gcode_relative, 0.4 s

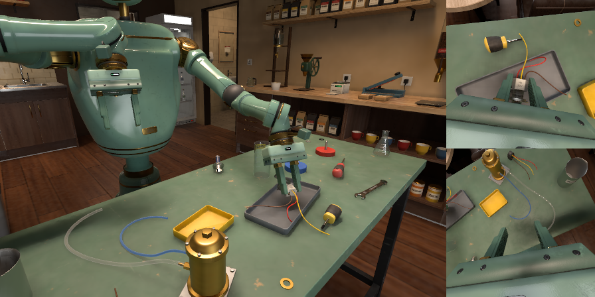R 415 -193 252, 40 -11 -91, -25 -97 0, 56. L 679 136 60, 45 -20 -87, -40 -92 0, 32. Base. Camera 995 -403 392, -69 64 -34, 68 74 0

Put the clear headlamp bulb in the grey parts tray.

T2 G91 G1 X3.7 Y0.4 Z-8.5 A0.0 B0.0 C0.0 S23.1
